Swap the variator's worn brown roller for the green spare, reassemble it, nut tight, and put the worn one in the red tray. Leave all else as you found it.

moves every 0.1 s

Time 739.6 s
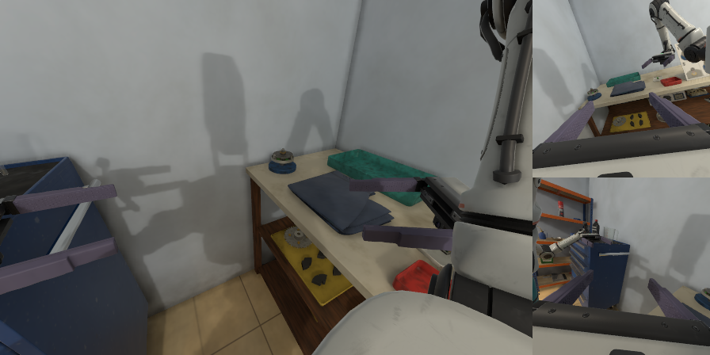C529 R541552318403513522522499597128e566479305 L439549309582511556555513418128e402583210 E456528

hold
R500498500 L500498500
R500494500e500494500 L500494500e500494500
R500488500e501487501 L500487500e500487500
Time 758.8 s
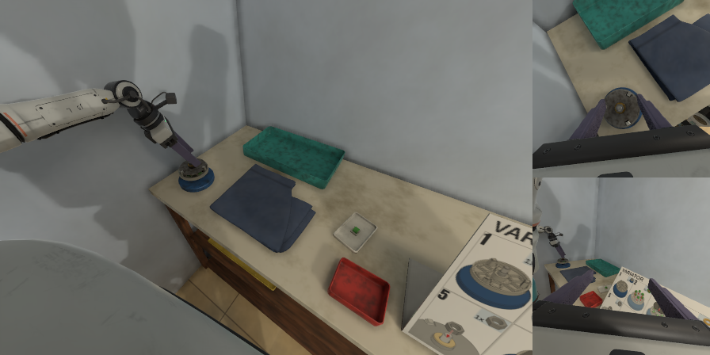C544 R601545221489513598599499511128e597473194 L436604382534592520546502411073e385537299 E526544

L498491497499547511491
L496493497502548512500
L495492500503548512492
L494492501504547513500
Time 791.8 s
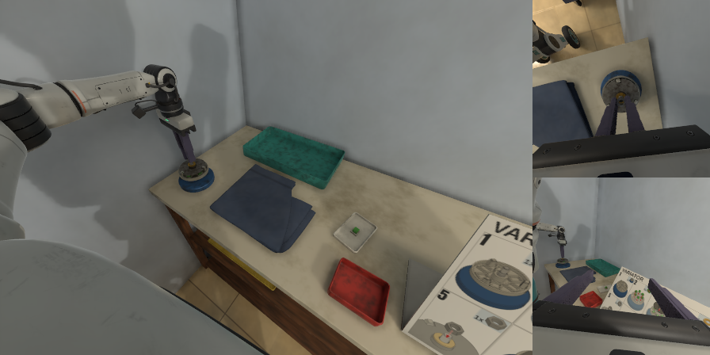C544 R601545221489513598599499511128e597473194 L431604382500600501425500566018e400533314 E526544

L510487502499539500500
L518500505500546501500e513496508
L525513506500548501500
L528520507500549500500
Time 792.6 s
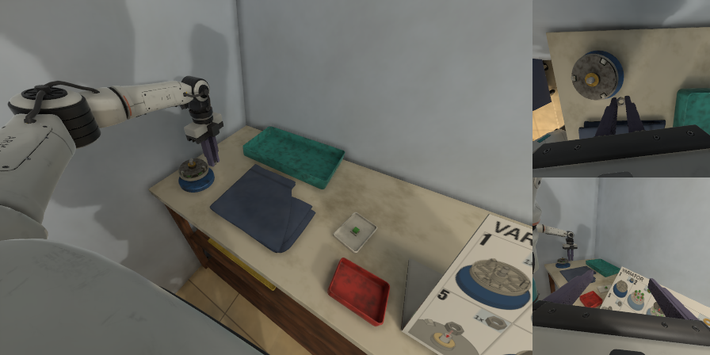C544 R601545221489513598599499511128e597473194 L452615387500600499554501584018e416537323 E526544

L524529506501548500500
L516528504501543500500
L508526502500536499500
L503520501500521499500
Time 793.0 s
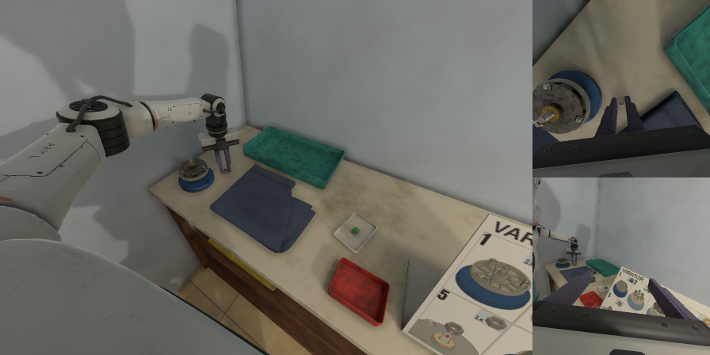C544 R601545221489513598599499511128e597473194 L460628389500600500594500533018e424544325 E526544

L501513500501508500500
L500506500
L499503500500500500512
hold
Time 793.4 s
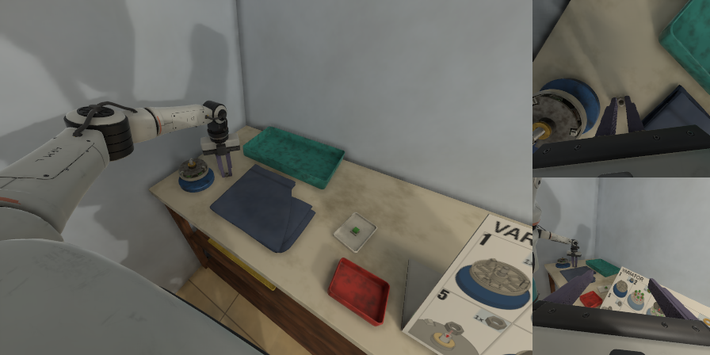C544 R601545221489513598599499511128e597473194 L460631389500600500596500526018e425545325 E526544

hold
hold
hold
hold
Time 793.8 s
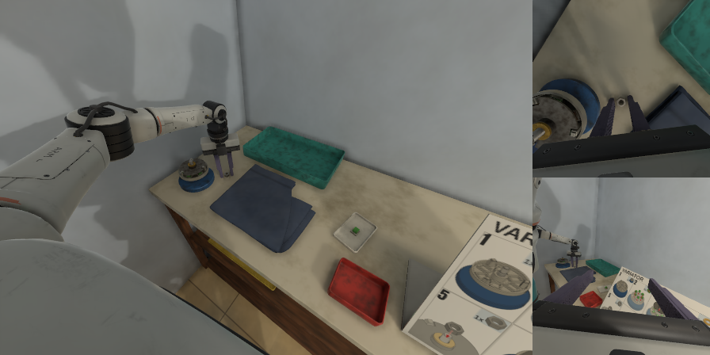C544 R601545221489513598599499511128e597473194 L460631389500600500596500527030e425545325 E526544

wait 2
L500493500
L500484500500499501503
L497471501504496508500
L493461502509494515506e496473501
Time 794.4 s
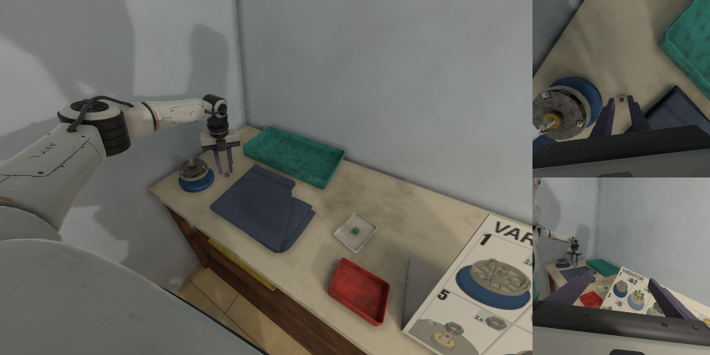C544 R601545221489513598599499511128e597473194 L460624389495600503596504529033e424541325 E526544

L482461499513492517500e487471496
L469467495517490516506
L459475493520490513500
L456479491523491510500
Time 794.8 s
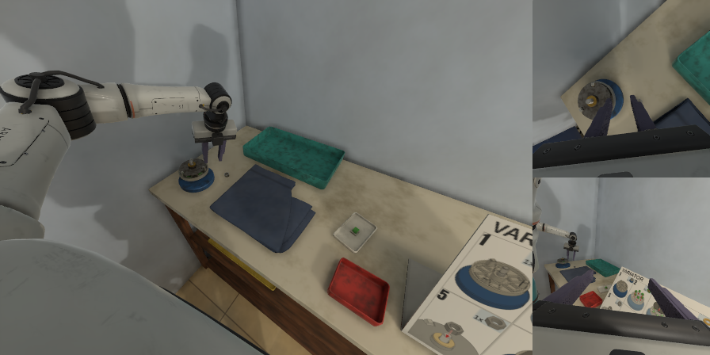C544 R601545221489513598599499511128e597473194 L447609388470592526588516545042e413531321 E526544

L457481491524492506500
L463483492524493503500
L475491495518495501500
L488500498511497500500
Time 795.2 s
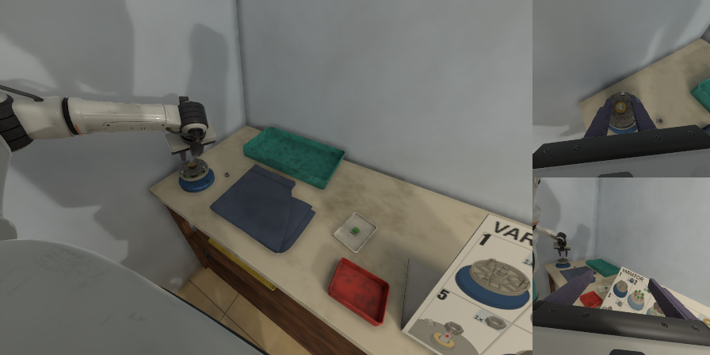C544 R601545221489513598599499512128e597473194 L431602384461577551582503557042e396532311 E526544

L495503499505499500500
hold
hold
hold
hold
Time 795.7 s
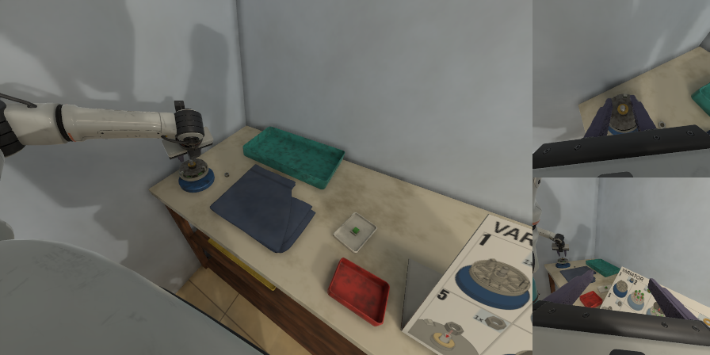C544 R601545221489513598599499511128e597473194 L430603384461574554581500558042e394533309 E526544

L500504500500500500495
L500509500
L501514500
L501517500
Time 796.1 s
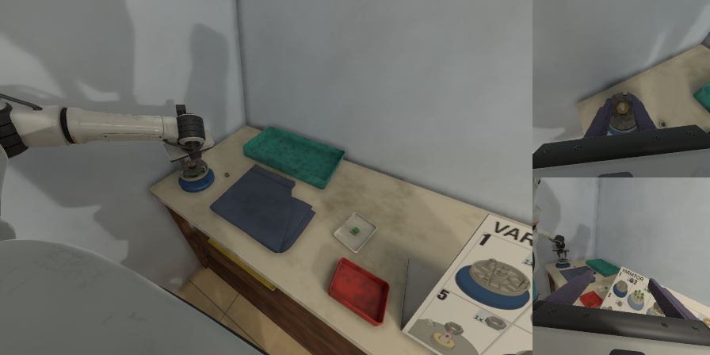C544 R601545221489513598599499511128e597473194 L430607384461574554581500558042e395534310 E526544

L500514500
L500508500
L500504499
hold
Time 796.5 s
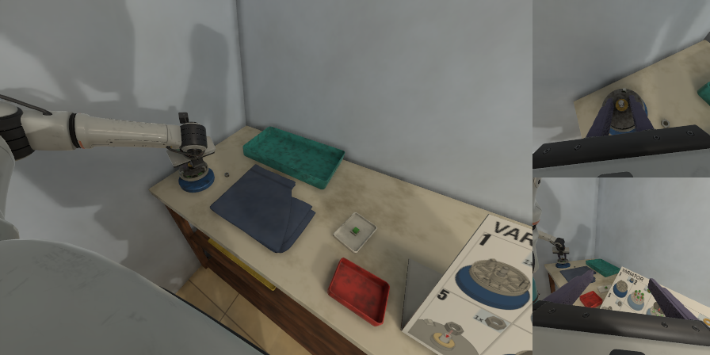C544 R601545221489513598599499511128e597473194 L430611384461574554581500558037e396535311 E526544

L500500500
L500500500500499500483
hold
hold
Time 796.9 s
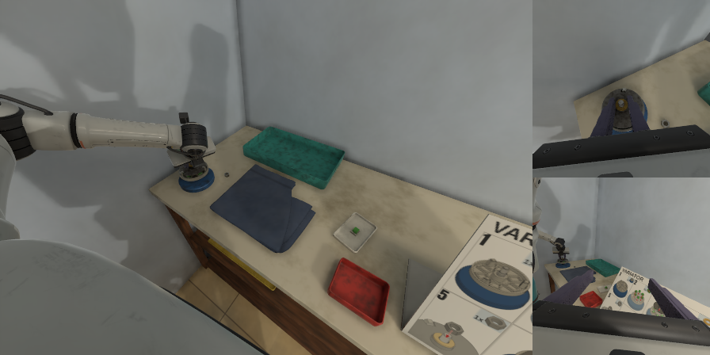C544 R601545221489513598599499511128e597473194 L430611384461574554581500559028e396535311 E526544

hold
hold
L500500500500500500490
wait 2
L500494500
L500485500
L500470500
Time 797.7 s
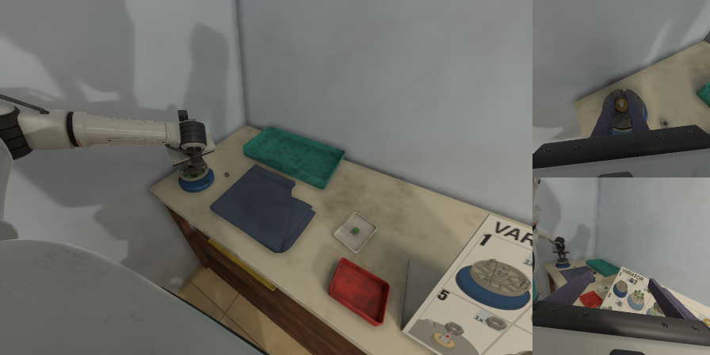C544 R601545221489513598599499511128e597473194 L430608384461574554581500559028e395535310 E526544

L503462503e499487498
L512477519
L521499535
L526515541
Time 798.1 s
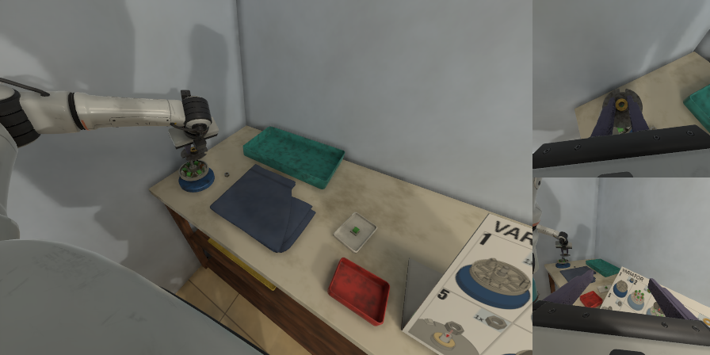C544 R601545221489513598599499511128e597473194 L435599392461575554581500559027e401531315 E526544

L527521541
L525525539
L523530536
L517536527e538518513
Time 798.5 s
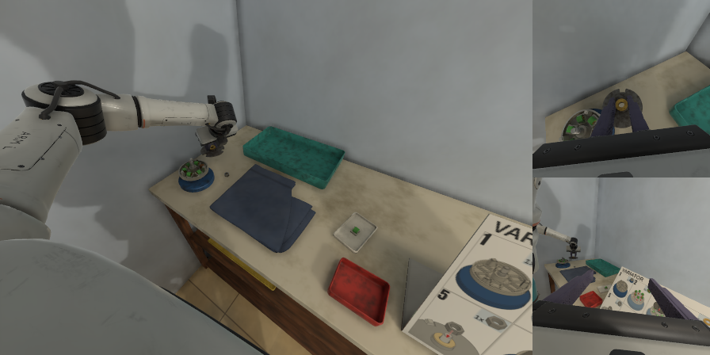C544 R601545221489513598599499511128e597473194 L446610409460575553581501559027e421536324 E526544

L512539517
L505534508
L501526502
L500517500
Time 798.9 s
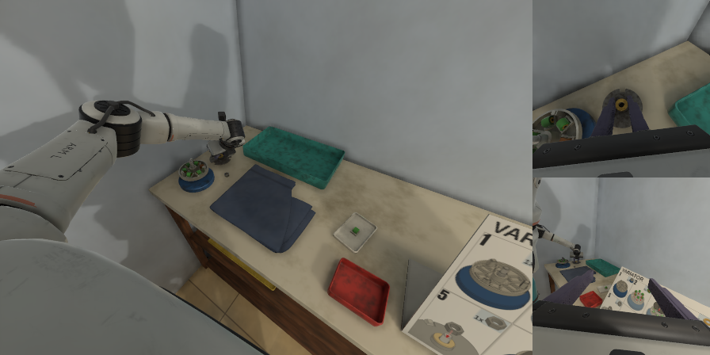C544 R601545221489513598599499511128e597473194 L449626414461574554581500559027e430544326 E526544

L500510499
L500505499
L500503500500500500515
hold
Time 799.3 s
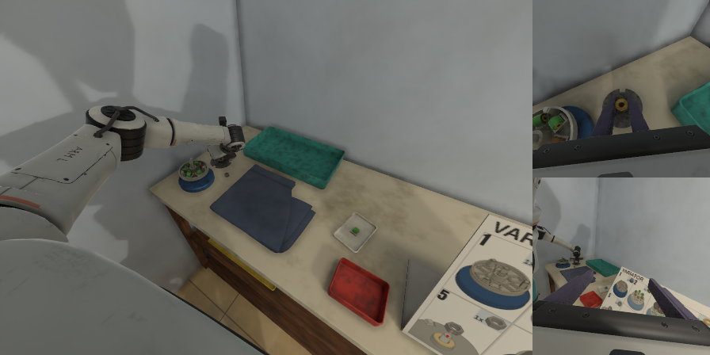C544 R601545221489513598599499511128e597473194 L449629414461574554581500559027e431546326 E526544

hold
hold
hold
hold
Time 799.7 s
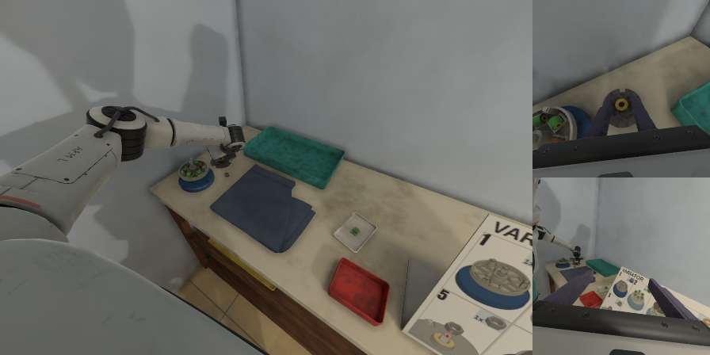C544 R601545221489513598599499511128e597473194 L449629414461574554581500559042e431546326 E526544

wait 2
L500493500
L499485499499498499495
L495474494498486497500
L492467486496473494490
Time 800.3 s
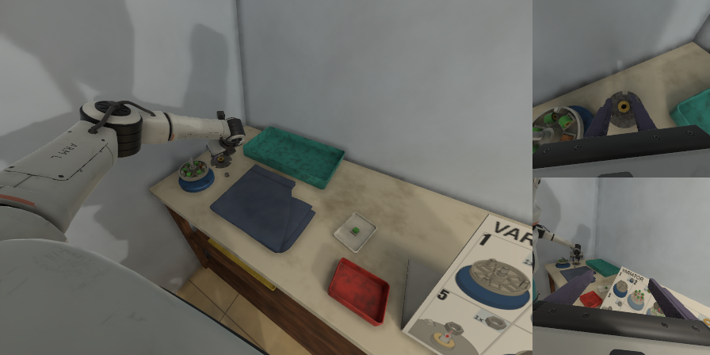C544 R601545221489513598599499511128e597473194 L448622413458576549575499566042e431543327 E526544

L489467475495467491500
L484470466495465490485
L482471463496465490500
L482473462496464490490
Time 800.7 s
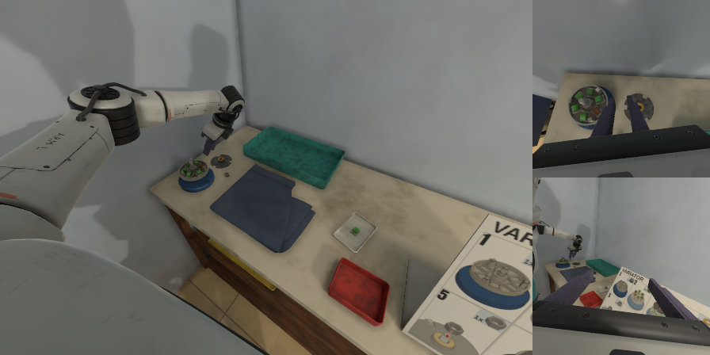C544 R601545221489513598599499511128e597473194 L441608399452585520532496595027e430537327 E526544

L483477462496462490500
L485484464497461489500
L491502475498465490500
L497519487499472492500
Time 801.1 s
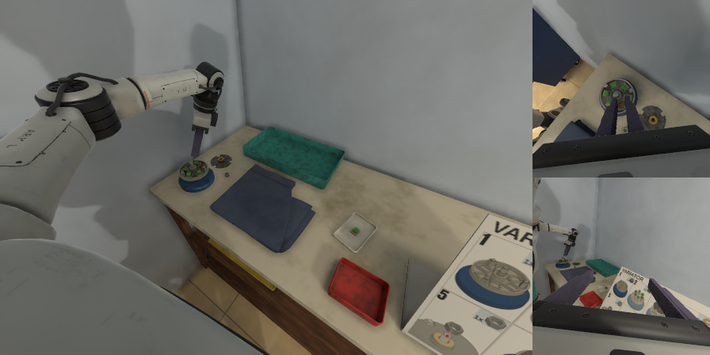C544 R601545221489513598599499512128e597473194 L436602385464593492477499597017e423535325 E526544

L500522495500484496500
L500516499
L500508500e502501501
L500503500500500500500e501497501
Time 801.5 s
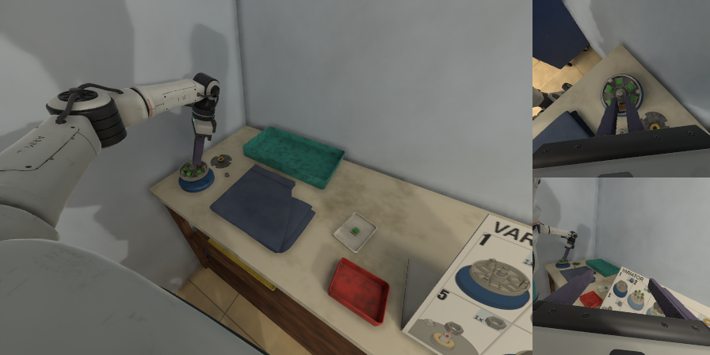C544 R601545221489513598599499511128e597473194 L436610384468594487463500593017e424538325 E526544

hold
hold
hold
hold
L500503500
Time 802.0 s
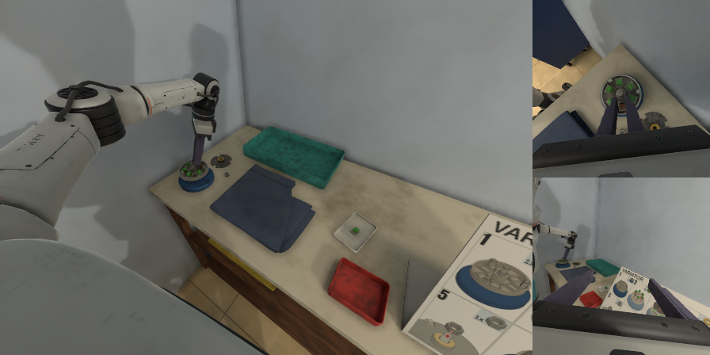C544 R601545221489513598599499511128e597473194 L436610384468594487463500593017e424537325 E526544

L500506500
L500507500
L500507500
L500507500
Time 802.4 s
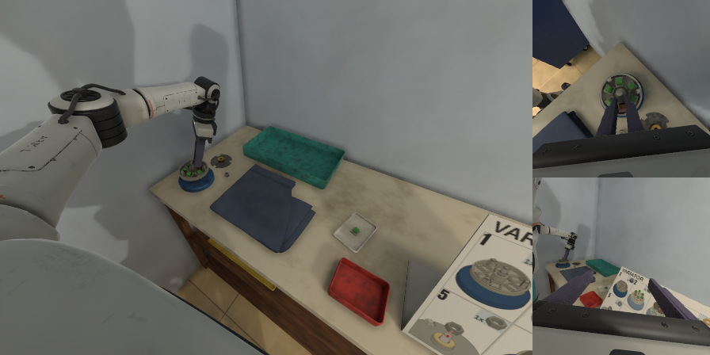C544 R601545221489513598599499511128e597473194 L436612384468594487463500593017e424539325 E526544

L500506500
L500505500
L500504500
hold
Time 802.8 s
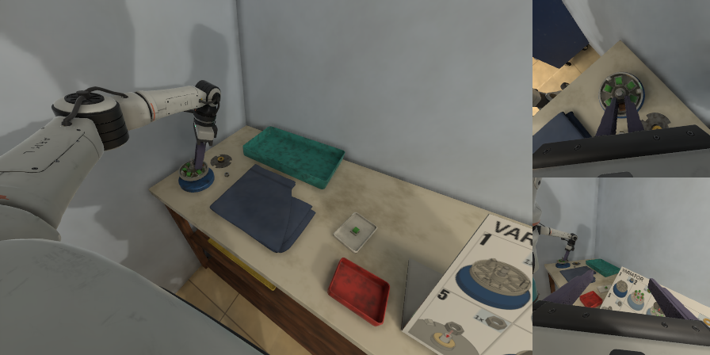C544 R601545221489513598599499511128e597473194 L436615384468594487463500593017e425540325 E526544

L500502500
L500502500500500500490
hold
hold
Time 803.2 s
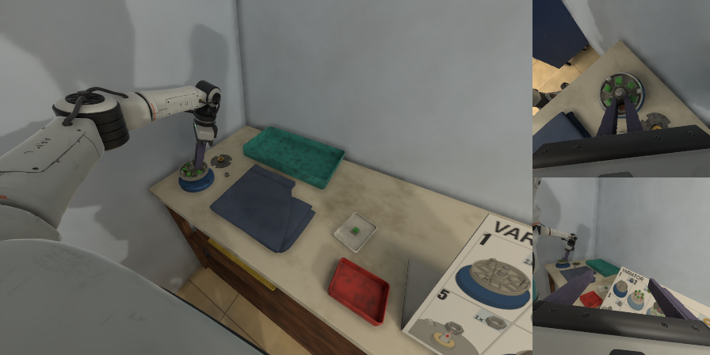C544 R601545221489513598599499511128e597473194 L436615384468594487463500593013e425540325 E526544

hold
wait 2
L500494501
L501484500500502500500
L503471498500512502500
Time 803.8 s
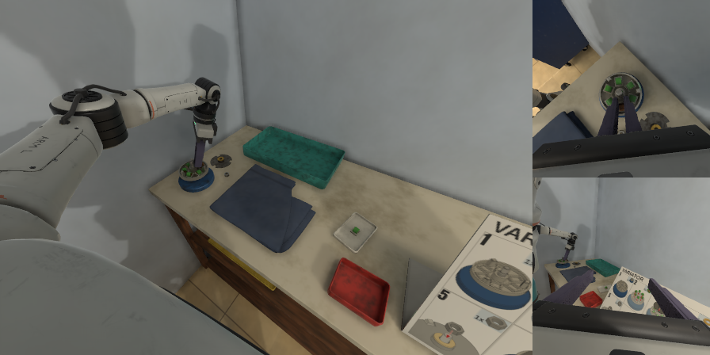C544 R601545221489513598599499511128e597473194 L436611384468594488464500593013e424538325 E526544

L507464494500524503500
L518475485501531504500
L528490477502533504500
L534498473502533504500
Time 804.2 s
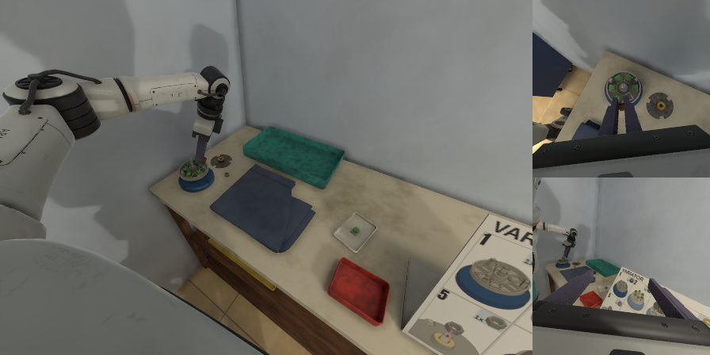C544 R601545221489513598599499512128e597473194 L443601378461592507508496600013e415532322 E526544

L538502472501533504500
L539504471502534504500
L539504470502533504500
L540504470502532503500e505497502
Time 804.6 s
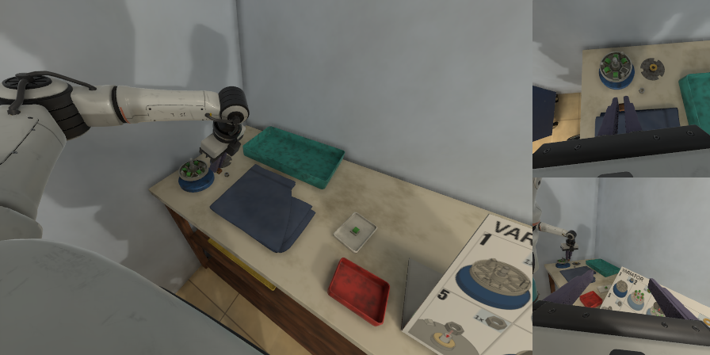C544 R601545221489513598599499511128e597473194 L460602365464588530557495582013e414532321 E526544

L541504470502533503500e508495503
L541504469502533504500
L541504469502533504500
L541504469502533503500
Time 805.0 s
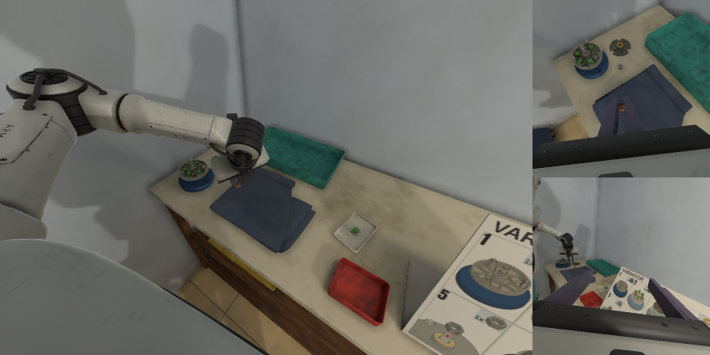C544 R601545221489513598599499511128e597473194 L479603351480585549590497543013e419531323 E526544

L541505468503532503500
L542505468503532502500e521499505
L543504467503533500500e517498504
L544503467503533498500e513502503
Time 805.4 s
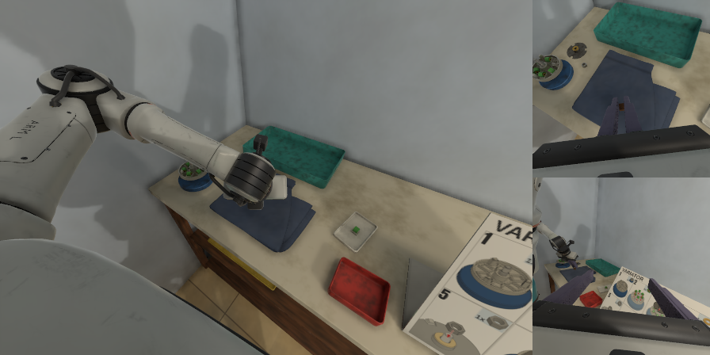C544 R601545221489513598599499511128e596473194 L498605337504582557600499494013e427531326 E526544

L544503466503533496500e510503502
L543504465502533496500e509503501
L544503464502533496500e507503502
L543504463503533496500e508505502
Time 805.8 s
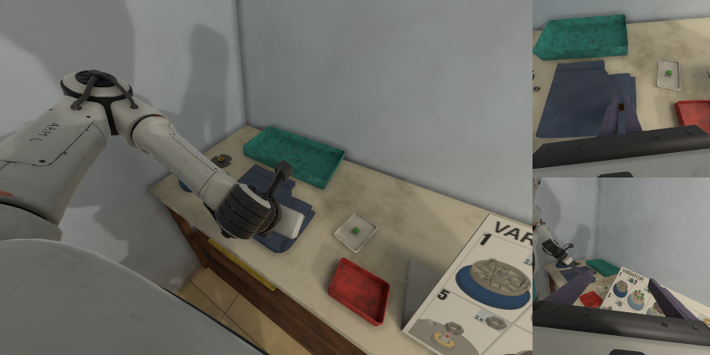C544 R601545221489513598599499511128e597473194 L518607321537578550584496445013e433532327 E526544

L543503462503533496500e509504502
L542503462503533496500e509502502
L542503462503534496500e511501501
L541503462503534496500e513499501
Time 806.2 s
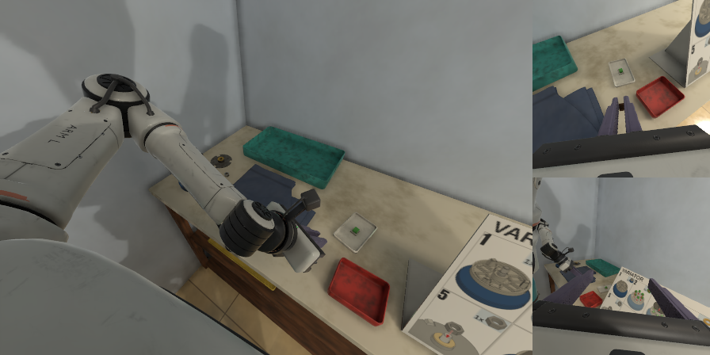C544 R601545221489513598599499511128e597473194 L537608304562573529545496411013e439533328 E526544

L540504462502534496500e517498500
L539506462502534496500e517503501
L536508464502533495500e518509500
L525510475501527496500e511511500
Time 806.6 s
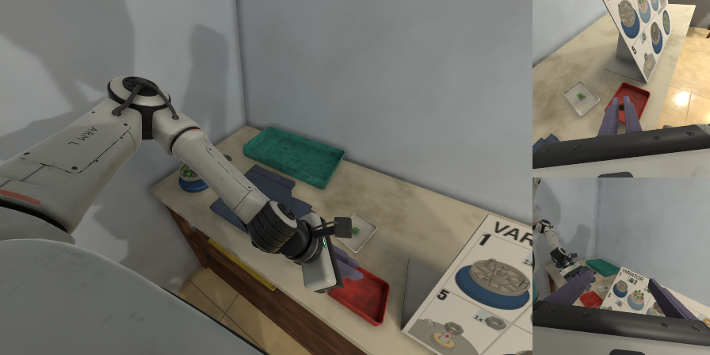C544 R601545221489513598599499511128e597473194 L554611286572569496495499400013e448535328 E526544

L511513488500518497500e504510500
L504508497500509498500e500505500
L501503500
hold
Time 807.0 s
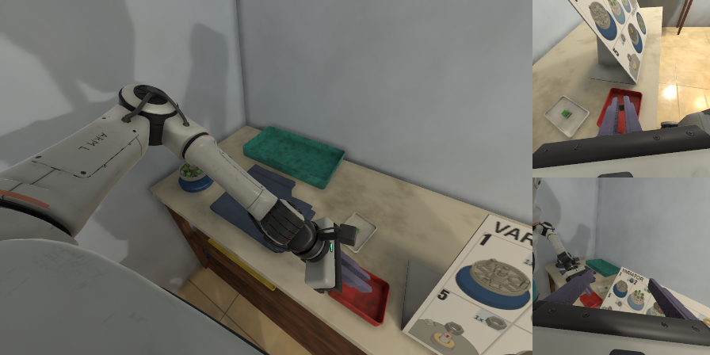C544 R601545221489513598599499511128e597473194 L557615283572567483477500403013e449538328 E526544

hold
hold
hold
L500505500
L500512500e498514500
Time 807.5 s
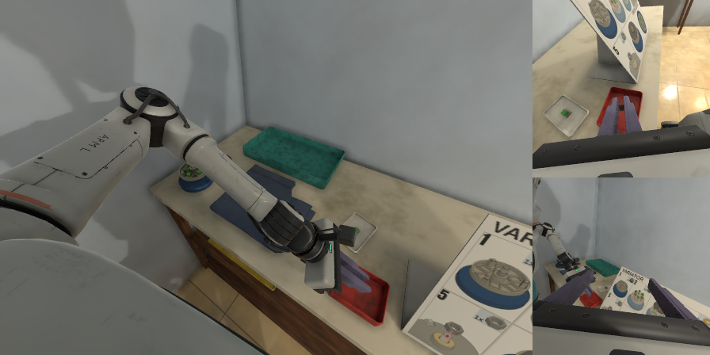C544 R601545221489513598599499511128e597473194 L557616283572567483477500403013e449538328 E526544

L500519500e496524499
L500522501e496526498
L500517500e496521498
L500510500e497514498
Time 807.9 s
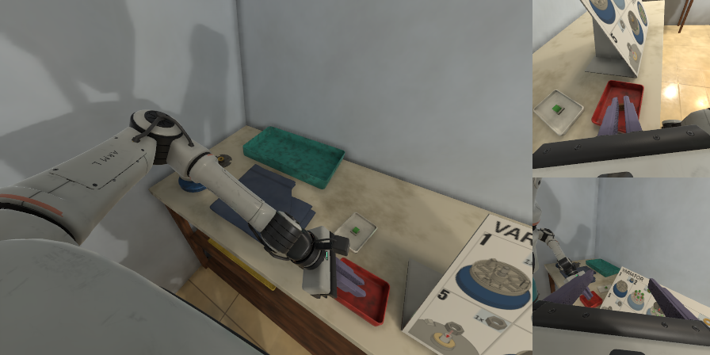C544 R601545221489513598599499511128e597473194 L557624283572567483478500403013e447548327 E526544

L500505500e496509499
L500503500500500500513e497507499
Le498503500
L500500500
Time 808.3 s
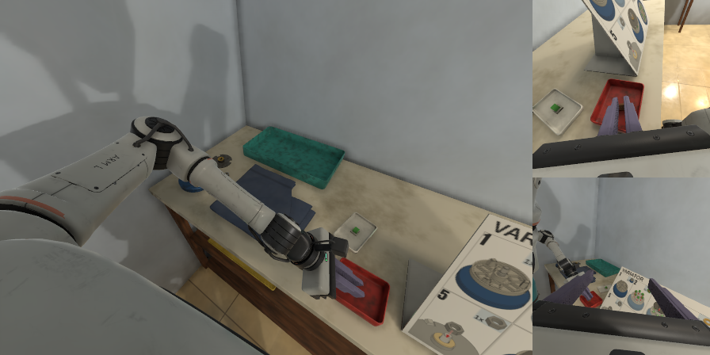C544 R601545221489513598599499512128e597473194 L557625283572567483478500403013e446551327 E526544

hold
hold
hold
hold
hold
